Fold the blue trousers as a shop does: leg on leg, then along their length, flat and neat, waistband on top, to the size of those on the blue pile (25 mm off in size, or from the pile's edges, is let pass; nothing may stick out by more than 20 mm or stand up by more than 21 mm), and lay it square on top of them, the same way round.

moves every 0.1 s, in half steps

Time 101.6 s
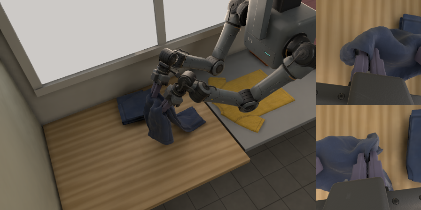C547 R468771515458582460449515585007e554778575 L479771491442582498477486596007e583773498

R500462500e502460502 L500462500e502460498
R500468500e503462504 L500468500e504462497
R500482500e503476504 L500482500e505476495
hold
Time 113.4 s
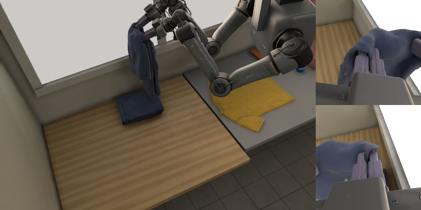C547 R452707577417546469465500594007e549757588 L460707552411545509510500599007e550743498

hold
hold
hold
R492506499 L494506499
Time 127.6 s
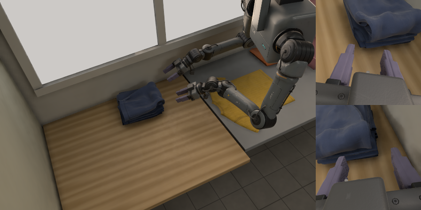C547 R484808592415546475472500596080e615784639 L498809546411545509510500599053e598780472

R492486485 L497494464502516500540
R490486485500498500500 L494492462502518500527
R489486483 L494492458500518502500
R487486482 L492494457500518502500
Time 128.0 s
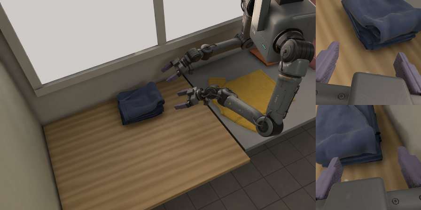C547 R482805589415547475472500596094e612785637 L497807537413544521523500597094e600775457

R487488482502498498500 L490494459500520500500
R485490482 L486494460500520500500
R481494483 L482496462500522502500
R481498483 L478498463500522502500
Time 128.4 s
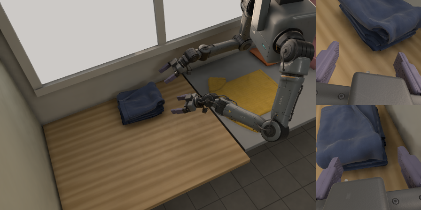C547 R478802584416548474471500596094e607785635 L494806528416543534538500593094e601767445

R483500482 L476498463502522500500
R481498483500498498500 L475500465502524500500
R479500483 L473500466500524500500
R477498483 L471502466500524500500
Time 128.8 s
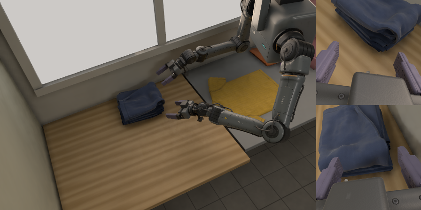C547 R474802580417548474470500595094e602786632 L489806520424543548553500585094e598760438

R479500483 L469502466500524502500e471470484
R480500485 L467500469500522502500
R480502485502500498500 L465500471500522500500
R480500485 L466502473502520500500
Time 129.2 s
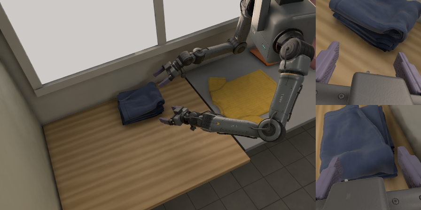C547 R469802577417549474470500595094e597786629 L482806513433542561567500574094e591754436

R480500487 L466502473502520500500
R482498489 L468502476500518500500
R482500489 L467502481500518502500
R482500490 L469504482500516502500
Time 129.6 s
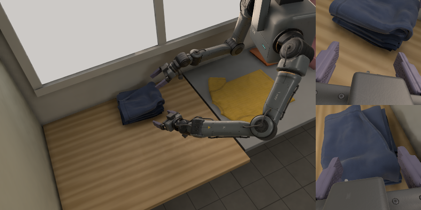C547 R465802574417549474470500595094e593786626 L474807508442541571577500564094e583751438

R484500490 L472502486500514500500
R487498492 L476502487500512500500
R489500494 L480502489500508500500
L489500494500504500500
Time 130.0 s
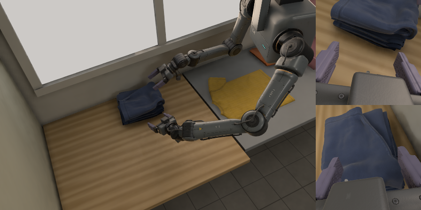C547 R462802572417549474470500595094e590785624 L469807505448540576583500556094e575748442

hold
R500500500
hold
hold
